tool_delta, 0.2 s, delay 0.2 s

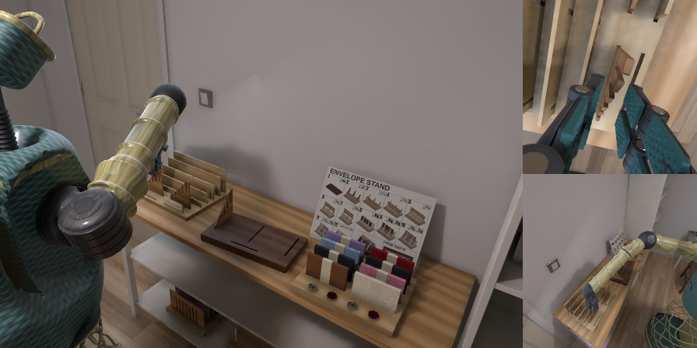R -473 822 1625, 0 100 0, -60 0 -80, 25. Base. Camera 1744, 1 45 89, 100 -3 0

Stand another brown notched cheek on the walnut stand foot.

R500501550500500500500
